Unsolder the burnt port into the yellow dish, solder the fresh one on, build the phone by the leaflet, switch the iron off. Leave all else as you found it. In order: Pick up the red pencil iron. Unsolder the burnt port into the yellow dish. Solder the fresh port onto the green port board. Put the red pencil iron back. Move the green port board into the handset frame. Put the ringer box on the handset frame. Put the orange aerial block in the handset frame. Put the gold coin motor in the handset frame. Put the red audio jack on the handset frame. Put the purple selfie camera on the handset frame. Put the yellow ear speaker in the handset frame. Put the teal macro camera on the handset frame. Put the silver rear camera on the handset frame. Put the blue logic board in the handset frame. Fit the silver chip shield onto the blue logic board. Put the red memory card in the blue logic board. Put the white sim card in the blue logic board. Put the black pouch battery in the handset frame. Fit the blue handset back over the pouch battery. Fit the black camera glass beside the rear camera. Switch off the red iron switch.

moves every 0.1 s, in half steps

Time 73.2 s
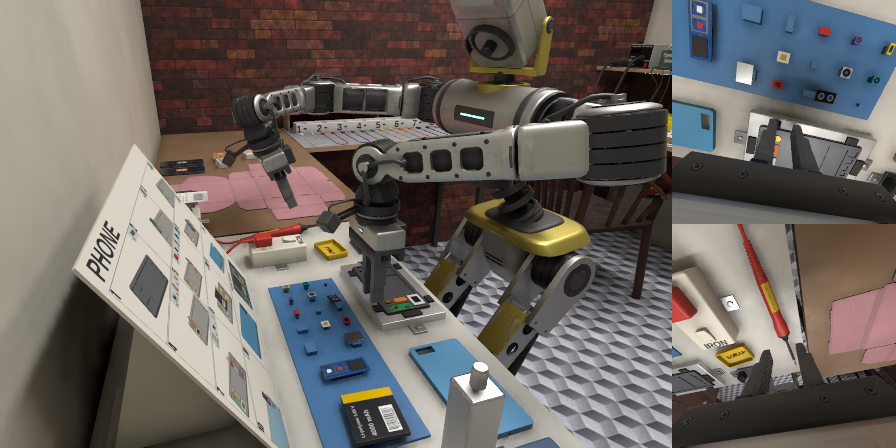C522 R475581479533594510469500595033e488530538 L513592400499600496469504595020e577523367

L405494485502500507500e443500530
L396494483502500507500e436500538
L402494482500500506500
L412494486500500506500
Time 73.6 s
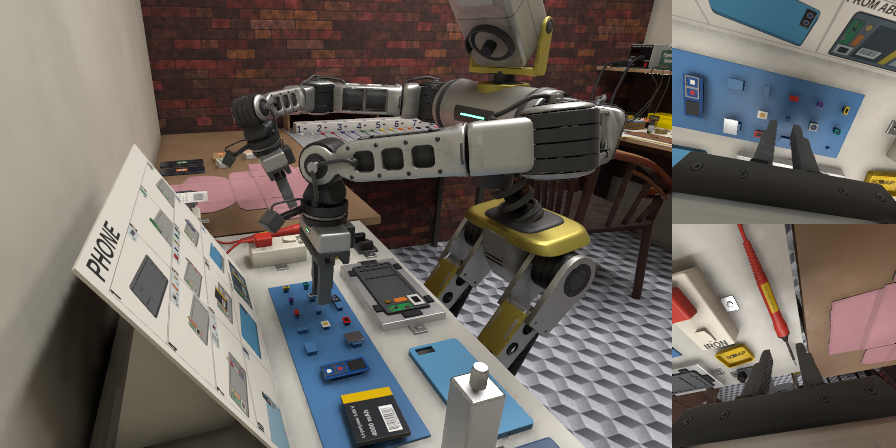C522 R475581479533594510469500595033e488530538 L495591397496600497469501595020e564524374

L435496490500500506500
L460498492
L483498496500500503500
hold
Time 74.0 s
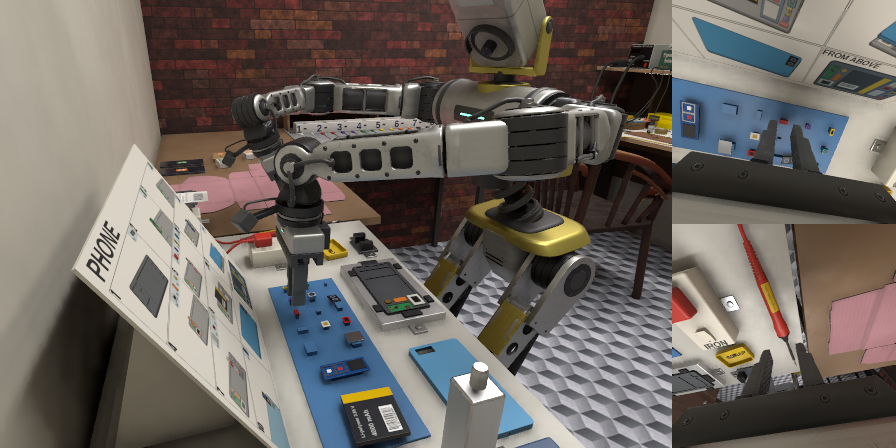C522 R475581479533594510469500595033e488530538 L485591395493600498469500595020e558526379

L500500500
hold
hold
hold
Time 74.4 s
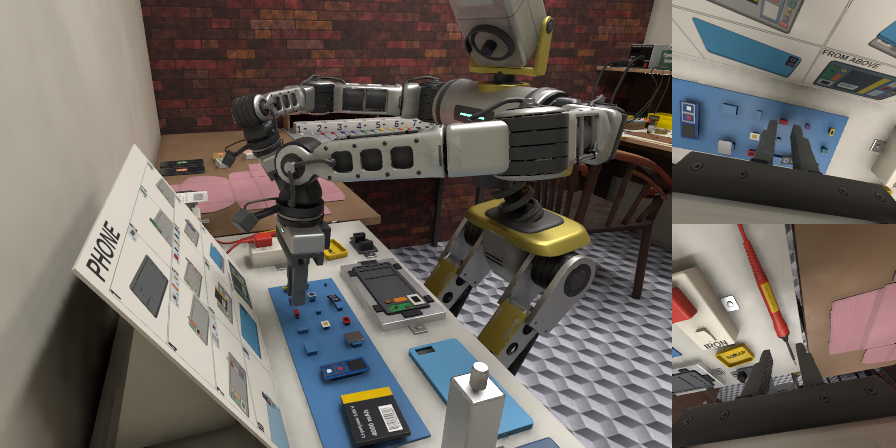C522 R475581479533594510470500595033e488530538 L485591395493600498469500595020e558526379

hold
hold
L500508500
L501516498503500500500
